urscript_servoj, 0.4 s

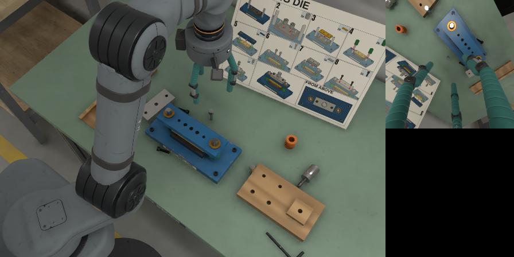R joints 27 -33 21 98 -20 73 -104, 553 -37 190, -1 0 -100, -100 1 1, 89. Torso joints 783. Camera 111 -365 970, 36 32 -88, 61 -79 -4
servoj([0.4746, -0.5722, 0.3631, 1.7092, -0.3525, 1.2659, -1.8187])
rq_move(78)
set_torso([0.783])

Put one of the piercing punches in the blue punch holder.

servoj([0.4927, -0.5961, 0.5297, 1.8248, -0.2444, 0.9146, -1.7013])
